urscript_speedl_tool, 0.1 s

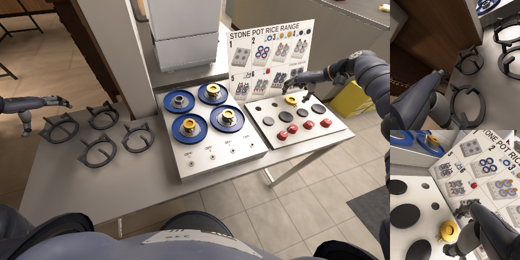R 452 473 527, 0 100 0, -74 0 67, 72, tips 15 4 124, 24 90 126, 6 91 126, -10 41 66, -21 39 60. L -549 456 363, 1 100 0, -53 1 -85, 96, tips 15 35 107, 21 -129 108, 4 -129 109, -12 -130 106, -31 -124 84. Base. Camera 526, 0 82 58, 100 0 0

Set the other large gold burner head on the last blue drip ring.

speedl(in_tool([-0.002, 0.000, 0.051, 0.00, -0.06, 0.00]), a=5) # right
rq_move(124) # right
set_thumb([0.000, 0.031, 0.000]) # right
set_index([0.000, -0.030, 0.000]) # right
set_middle([0.000, -0.035, 0.000]) # right
set_ring([0.000, 0.000, 0.000]) # right
set_little([0.000, 0.000, 0.000]) # right
speedl(in_tool([0.000, 0.000, 0.000, 0.00, 0.00, 0.00]), a=5) # left
rq_move(0) # left
set_thumb([0.000, 0.000, 0.000]) # left
set_index([0.000, 0.000, 0.000]) # left
set_middle([0.000, 0.000, 0.000]) # left
set_ring([0.000, 0.000, 0.000]) # left
set_little([0.000, 0.000, 0.000]) # left
set_base([0.000, 0.000, 0.00])
